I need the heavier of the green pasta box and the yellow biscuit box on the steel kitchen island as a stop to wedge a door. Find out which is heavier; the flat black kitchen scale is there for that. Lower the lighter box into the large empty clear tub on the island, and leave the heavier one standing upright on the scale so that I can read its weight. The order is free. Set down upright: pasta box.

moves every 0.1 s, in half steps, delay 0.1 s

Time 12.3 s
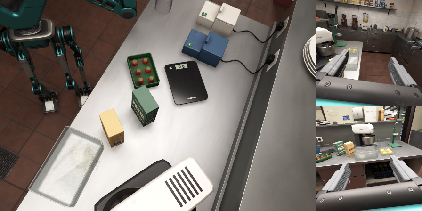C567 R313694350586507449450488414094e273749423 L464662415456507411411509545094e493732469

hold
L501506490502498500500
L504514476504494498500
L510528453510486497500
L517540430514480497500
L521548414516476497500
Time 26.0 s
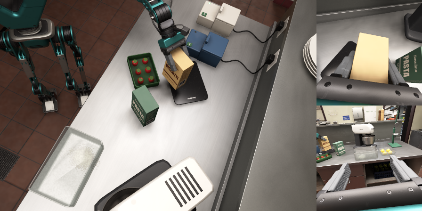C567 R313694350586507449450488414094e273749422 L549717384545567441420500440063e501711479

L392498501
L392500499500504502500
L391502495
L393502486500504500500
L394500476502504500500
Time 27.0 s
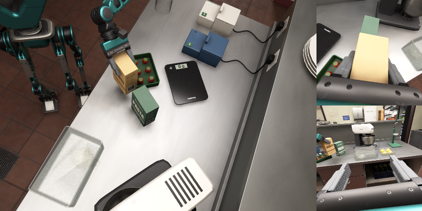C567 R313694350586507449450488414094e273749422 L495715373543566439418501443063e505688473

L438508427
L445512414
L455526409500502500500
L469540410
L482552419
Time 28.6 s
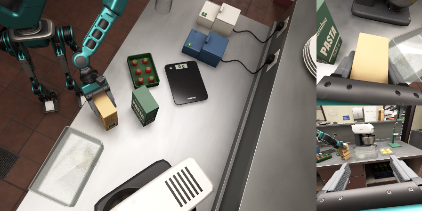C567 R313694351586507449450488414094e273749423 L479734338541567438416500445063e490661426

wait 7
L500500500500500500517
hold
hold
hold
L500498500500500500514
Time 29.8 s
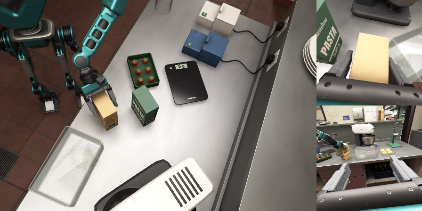C567 R313694350586507449450488414094e273749423 L479734338541567438416500445080e490661426

L494488506
L491474515
L492452521500498500500
L496434522500496500500
L520434519498492498500
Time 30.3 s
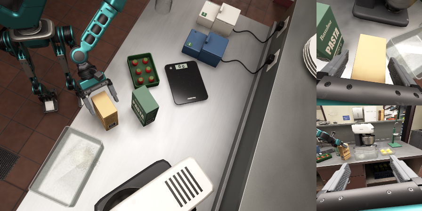C567 R313694350586507449450488414094e273749423 L477728341541567438417500445094e490658430

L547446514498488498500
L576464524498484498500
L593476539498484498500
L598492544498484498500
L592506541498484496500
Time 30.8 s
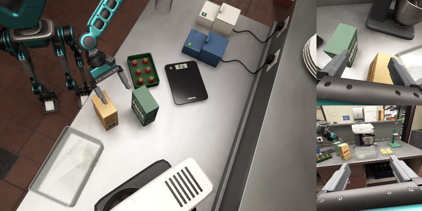C567 R313694350586507449450488414094e273749423 L492715348549565442423500436094e495656443

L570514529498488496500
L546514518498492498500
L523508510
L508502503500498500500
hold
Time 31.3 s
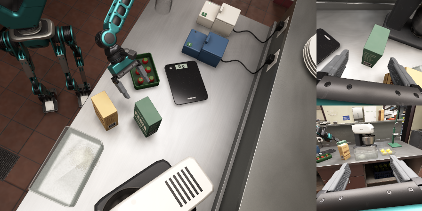C567 R313694351586507449450488414094e273749423 L508718355555563446430500429094e500663453

hold
L503500488500504500500
L508498475502510502500
L517496459502518502500
L520496448504526504500
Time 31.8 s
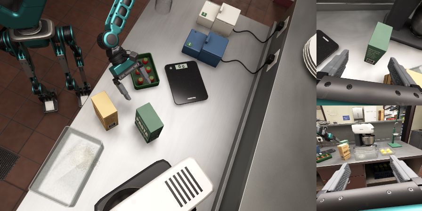C567 R313694351586507449450488414094e273749423 L510718353553564444428500431094e500663452

L520496450504524504500
L517500459502520502500
L517518463502512502500
L521538464
L523554462500502500500
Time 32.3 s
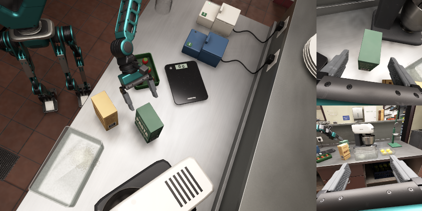C567 R313694351586507449450488414094e273749423 L515719340540567438416500446094e498662445

L525560462498502500482
L522552468
L514538477
L509524485
L507516489
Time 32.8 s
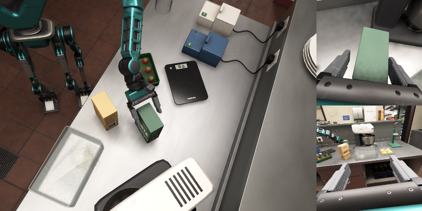C567 R313694350586507449450488414094e273749423 L521733331539567437415500447082e496667433

hold
hold
hold
L500500500500500498484
hold
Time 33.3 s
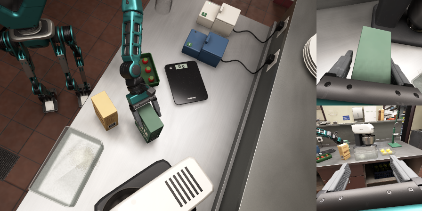C567 R313694351586507449450488414094e273749423 L522735330539567437415500447076e496668431

hold
hold
hold
hold
L500494500
L500484500500500500495
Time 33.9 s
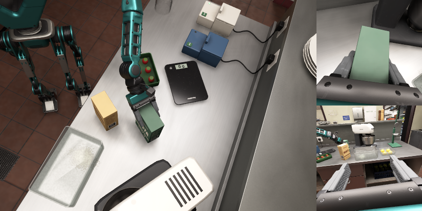C567 R313694350586507449450488414094e273749423 L522735330540566437415500447064e496668431

L500468500
L498452500
L498448500
L498456500
L498472500
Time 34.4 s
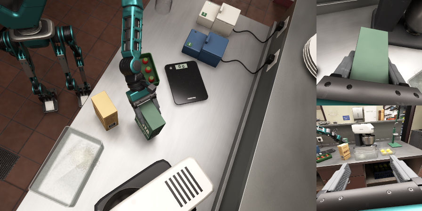C567 R313694350586507449450488414094e273749423 L522727330540567437415500447063e495664433

L500486500
L500496500500500500500
L500496500
hold
L502488506498498500500
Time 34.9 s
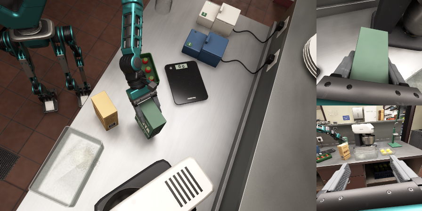C567 R313694350586507449450488414094e273749422 L522724330540567438415500447063e495663434

L509476513
L526468530498496498500
L544468553498492498500
L560476571498492498500e530522572
L569488581498492498500e530532580
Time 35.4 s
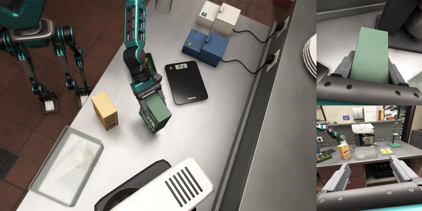C567 R313694350586507449450488414094e273749422 L528718337543566438418500443063e497663441

L571496583498492498500e526540578
L569498583498492498500
L569498583498492498500
L571498583498492498500
L571500583498492498500
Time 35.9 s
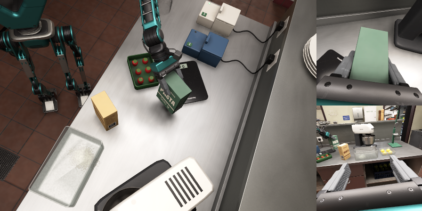C567 R313694350586507449450488414094e273749422 L547717359548565441422500437063e504675464

L569504581498492498500
L566514577498492498500
L562526571498492498500e490588527
L549534556
L529538536
